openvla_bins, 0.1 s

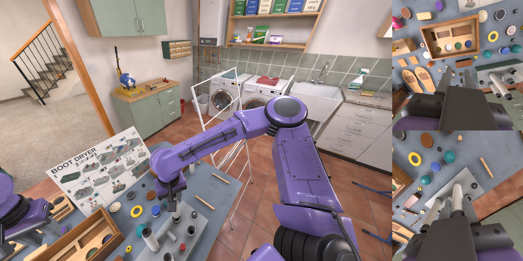R -84 254 505, 0 80 60, 91 -24 33, 29. L -405 286 371, 0 80 60, 86 -30 40, 30. Base. Camera 744, 0 -80 -59

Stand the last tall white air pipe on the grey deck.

128 128 128 128 128 128 0 128 128 128 128 128 128 81 128 128 128
